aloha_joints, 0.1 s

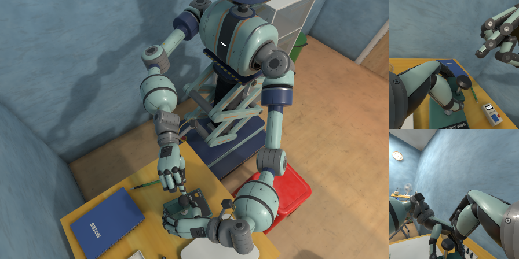R joints 82 -15 -80 56 39 -16 60, 589 377 236, 15 75 -65, 60 45 66, 0, tips 21 45 80, 17 47 124, 6 44 75, -10 40 66. L joints 43 40 1 65 86 -90 0, 606 380 118, -16 -75 -64, -98 21 0, 67, tips 15 -10 125, 21 -92 125, 4 -92 125, -12 -92 122. Torso joints 139. Camera 694 534 828, -36 -43 -83, -80 60 3
[0.758, 0.696, 0.018, 1.135, 1.502, -1.565, -0.002, 0.70, 0.015, -0.010, 0.125, 0.021, -0.092, 0.125, 0.004, -0.092, 0.125, -0.012, -0.092, 0.122, 1.434, -0.267, -1.397, 0.985, 0.675, -0.271, 1.047, 0.00, 0.021, 0.045, 0.080, 0.017, 0.047, 0.124, 0.006, 0.044, 0.075, -0.010, 0.040, 0.066, 0.139]

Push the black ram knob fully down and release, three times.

[0.756, 0.697, 0.019, 1.138, 1.503, -1.566, 0.000, 0.54, 0.016, -0.030, 0.122, 0.021, -0.079, 0.126, 0.004, -0.087, 0.125, -0.012, -0.089, 0.122, 1.383, -0.274, -1.393, 0.961, 0.645, -0.243, 1.024, 0.00, 0.022, 0.045, 0.081, 0.017, 0.047, 0.124, 0.006, 0.043, 0.074, -0.010, 0.040, 0.066, 0.139]
